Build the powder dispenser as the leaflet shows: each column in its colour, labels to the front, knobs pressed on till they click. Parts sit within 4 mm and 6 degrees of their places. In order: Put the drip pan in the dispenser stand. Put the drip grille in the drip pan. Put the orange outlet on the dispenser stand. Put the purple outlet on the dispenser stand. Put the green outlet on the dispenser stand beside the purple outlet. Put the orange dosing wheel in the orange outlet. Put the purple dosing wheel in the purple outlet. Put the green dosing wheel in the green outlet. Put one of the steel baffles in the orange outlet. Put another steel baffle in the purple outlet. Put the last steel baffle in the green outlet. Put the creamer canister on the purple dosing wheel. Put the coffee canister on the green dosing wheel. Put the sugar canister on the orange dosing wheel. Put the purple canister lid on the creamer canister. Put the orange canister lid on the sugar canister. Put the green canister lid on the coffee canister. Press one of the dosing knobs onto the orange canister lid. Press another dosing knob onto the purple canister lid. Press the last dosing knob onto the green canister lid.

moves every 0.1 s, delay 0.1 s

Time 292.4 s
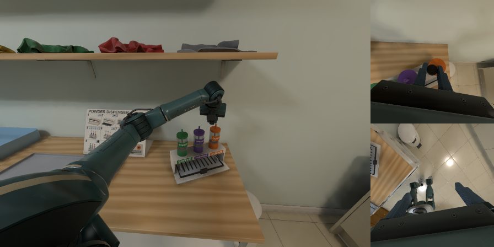C526 R604515271500600500583500444110e603487201 L536568396516582555596500472025e459547342 E534527

L509498492
L503499497
hold
hold
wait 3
L501501511
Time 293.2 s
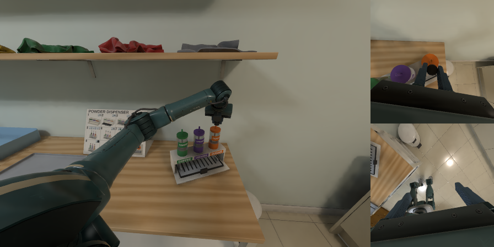C526 R604515271500600500583500444110e603487201 L540568393517582555596500471025e463546342 E534527

L503502520
L504505519
L503507511
L501508505
L500507502
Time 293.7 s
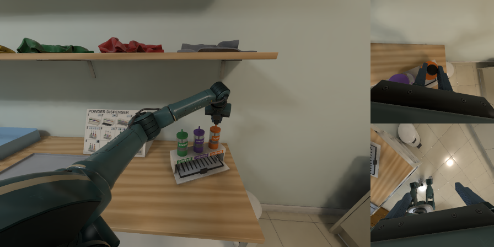C526 R604515271500600500583500444110e603487201 L541570400516582555596500471025e466546342 E534527

L500507501
L500507500
L500507500
L499508500
hold
